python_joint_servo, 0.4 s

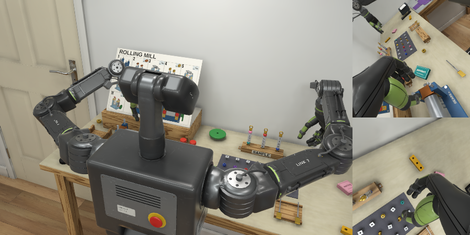R joints 98 51 -84 59 85 -101 75, 552 -402 154, -19 52 -83, 34 -76 -56, 36, tips 15 22 124, 24 73 126, 6 73 125, -10 40 66, -21 39 60. L joints 82 61 -60 103 122 -86 -43, 403 213 189, -3 -6 -100, 0 100 -6, 36, tips 15 -21 124, 21 -72 125, 4 -73 125, -12 -73 122, -27 -75 109. Torso joints 365. Base. Camera -545 -265 821, 81 29 -51, 35 -94 2
right.servo_j([1.717, 0.883, -1.462, 1.027, 1.488, -1.765, 1.309])
right.gripper.move(0.036)
right.move_thumb(0.015, 0.022, 0.124)
right.move_index(0.024, 0.073, 0.126)
right.move_middle(0.006, 0.073, 0.125)
right.move_ring(-0.010, 0.040, 0.066)
right.move_little(-0.021, 0.039, 0.060)
left.servo_j([1.433, 1.072, -1.041, 1.800, 2.129, -1.506, -0.751])
left.gripper.move(0.036)
left.move_thumb(0.015, -0.021, 0.124)
left.move_index(0.021, -0.072, 0.125)
left.move_middle(0.004, -0.073, 0.125)
left.move_ring(-0.012, -0.073, 0.122)
left.move_little(-0.027, -0.075, 0.109)
torso.move(0.365)
base.move(0.000, 0.000, 0.000)

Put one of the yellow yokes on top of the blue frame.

right.servo_j([1.684, 0.802, -1.589, 0.897, 1.137, -1.601, 1.388])
right.gripper.move(0.037)
right.move_thumb(0.015, 0.020, 0.125)
right.move_index(0.024, 0.073, 0.125)
right.move_ring(-0.010, 0.040, 0.065)
left.move_thumb(0.015, -0.020, 0.124)
left.move_middle(0.004, -0.072, 0.125)
